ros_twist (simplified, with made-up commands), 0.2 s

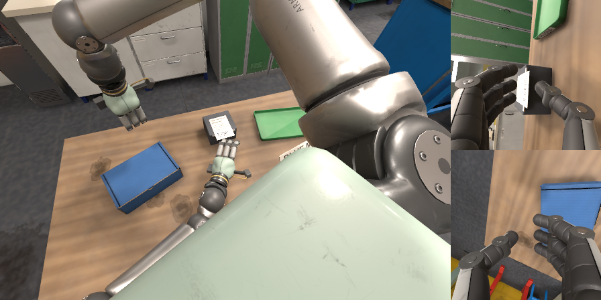R 616 -78 257, 27 1 -96, -96 -1 -27, 20, tips 0 -20 145, 23 18 146, 0 18 146, -23 18 146. L 407 -318 100, 56 -81 -20, -23 8 -97, 24, tips 0 22 145, 23 -20 146, 0 -20 146, -23 -20 147. Base. Head -39 57. Camera 109 -45 719, 42 -34 -84, -63 -78 0

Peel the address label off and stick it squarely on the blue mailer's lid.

right_twist: {linear: {x: 0.000, y: 0.000, z: 0.000}, angular: {x: 0.00, y: 0.00, z: 0.00}}
right_gripper: {position: 0.020}
right_thumb: {thumb_x: 0.000, thumb_y: 0.000, thumb_z: 0.000}
right_index: {index_x: 0.000, index_y: 0.000, index_z: 0.000}
right_middle: {middle_x: 0.000, middle_y: 0.000, middle_z: 0.000}
right_ring: {ring_x: 0.000, ring_y: 0.000, ring_z: 0.000}
left_twist: {linear: {x: 0.021, y: -0.006, z: -0.014}, angular: {x: -0.01, y: -0.04, z: 0.00}}
left_gripper: {position: 0.024}
left_thumb: {thumb_x: 0.000, thumb_y: 0.000, thumb_z: 0.000}
left_index: {index_x: 0.000, index_y: 0.000, index_z: 0.000}
left_middle: {middle_x: 0.000, middle_y: 0.000, middle_z: 0.000}
left_ring: {ring_x: 0.000, ring_y: 0.000, ring_z: 0.000}
cmd_vel: {linear: {x: 0.000, y: 0.000}, angular: {z: 0.00}}
head: {pan: 0.00, tilt: 0.00}
